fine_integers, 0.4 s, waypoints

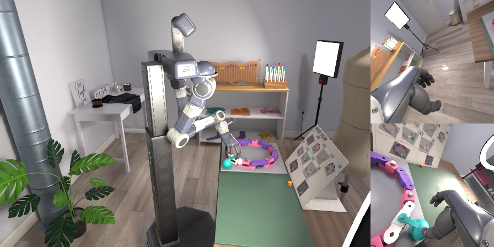R 278 -154 109, 0 0 -100, 23 -97 0, 65, tips 15 6 124, 24 86 125, 6 86 125, -10 40 64, -22 39 58. L 302 472 212, 0 0 -100, -100 -8 0, 49, tips 15 -15 124, 21 -79 125, 4 -79 125, -12 -79 122, -28 -81 109. Base. Camera -400 -1278 849, 31 87 -38, 94 -35 -4
27756,-15387,10925,31169,3658,-2,6508,1507,627,12441,2426,8632,12519,633,8638,12521,-987,4031,6366,-2152,3922,5799,30215,47159,21165,-23114,21276,-9,4855,1510,-1515,12427,2098,-7873,12541,413,-7867,12526,-1243,-7936,12164,-2756,-8143,10914,0,0,0

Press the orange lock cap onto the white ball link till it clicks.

37255,-27193,11201,31323,1444,-14,6499,1513,612,12443,2424,8653,12519,628,8694,12523,-986,4026,6597,-2151,3919,5940,30302,47122,21154,-23111,21273,19,4883,1526,-1465,12407,2095,-7898,12551,414,-7820,12538,-1246,-7918,12161,-2749,-8128,10915,-3,4,1
